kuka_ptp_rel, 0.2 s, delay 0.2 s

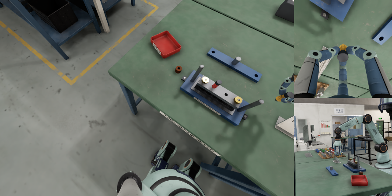R joints 6 12 93 1 64 -7, 471 -46 120, 0 -1 -100, 100 1 0, 16, tips 0 -17 146, 14 8 146, -13 7 146. Torso joints 160. Base. Camera 25 245 534, 28 23 -93, 62 -78 0

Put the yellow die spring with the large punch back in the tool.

PTP_REL {A1 -5.30, A2 -3.04, A3 3.89, A4 -1.14, A5 -0.77, A6 5.71}
GRIP(0.9)
